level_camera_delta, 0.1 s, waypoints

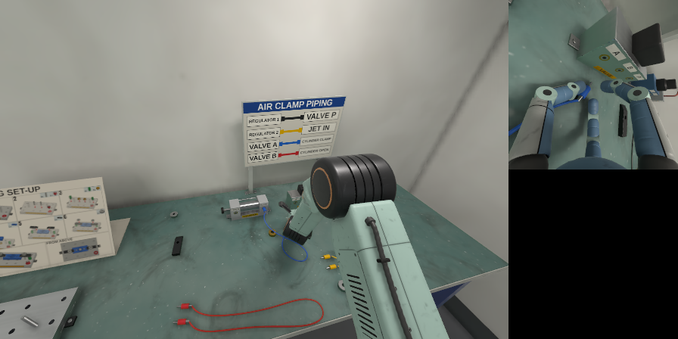R 208 646 612, 28 54 79, 91 -42 -3, 27, tips 0 -22 147, 19 11 146, -18 11 146. Base. Head -13 33. Camera 1528, 0 55 83, 100 0 0

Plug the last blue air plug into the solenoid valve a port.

R502514502501500500501t500500500i501500500m500500500 B500500500 E497500
